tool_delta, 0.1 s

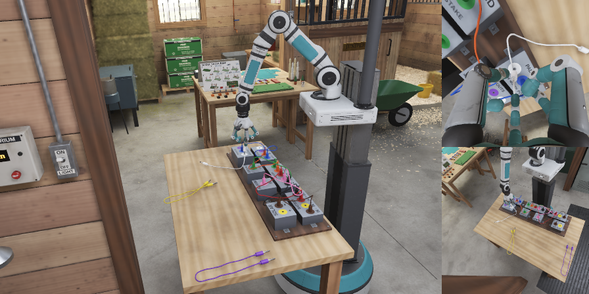R 88 749 1669, 0 100 0, -29 0 96, 45, tips 0 -31 146, 26 -8 109, 18 25 146, -18 25 147, -26 -8 108. Base. Camera 891, -2 42 91, 100 5 0

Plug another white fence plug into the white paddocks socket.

R500500516500500500499t500500500i500500500m500500500r500500500l500500500
